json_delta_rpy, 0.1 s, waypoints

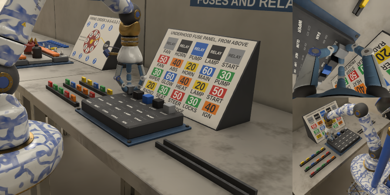R 510 72 952, 1 -1 -100, 100 0 1, 26, tips 0 -18 145, 18 11 146, -20 12 146. Base. Camera -113 -846 1258, 58 76 -29, 80 -60 3

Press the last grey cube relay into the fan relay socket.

{"arm": {"position": {"x": 0.1, "y": 0.1, "z": -17.1}, "rotation": {"roll": 0.0, "pitch": 0.1, "yaw": 0.0}, "grip": 0.07, "thumb": {"thumb_x": 0.0, "thumb_y": 18.7, "thumb_z": -9.8}, "index": {"index_x": -30.0, "index_y": -14.0, "index_z": -20.0}, "middle": {"middle_x": 31.0, "middle_y": -14.0, "middle_z": -19.0}}}
